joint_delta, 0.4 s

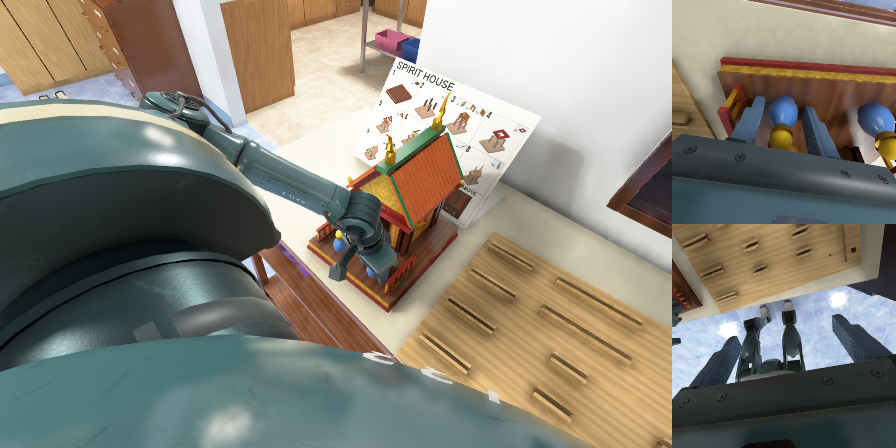R joints 126 44 -98 110 -60 97 -114, 382 -166 455, 0 0 -100, 0 -100 0, 110. L joints 50 65 -88 110 -132 56 -127, 396 293 47, 24 -3 -97, 9 100 -1, 46. Torso joints 464. Base. Head 49 49. Camera 81 59 629, 44 50 -75, 75 -66 0

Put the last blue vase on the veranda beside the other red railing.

L514525509539515523500500 B500500500
